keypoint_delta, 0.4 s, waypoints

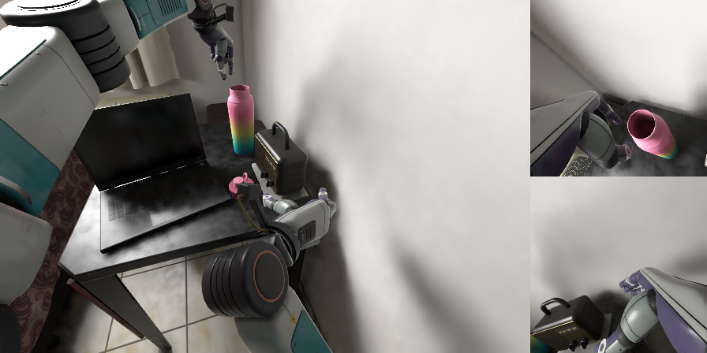R 61 301 298, -11 40 91, 99 2 11, 93, tips 15 -10 122, 21 103 119, 4 105 123, -13 105 119, -28 102 98. L -119 176 720, 3 100 -2, -25 -1 -97, 18, tips 15 -22 122, 15 -73 123, 6 -36 86, -9 -31 78, -18 -32 70. Camera 1171, 0 64 77, 100 0 0

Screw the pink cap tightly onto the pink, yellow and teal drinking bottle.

R476490505520497513522491494t500500500i500500500r500500500 L540509496488500505499500501t500500500i500499500m500501500r500500499l500500501
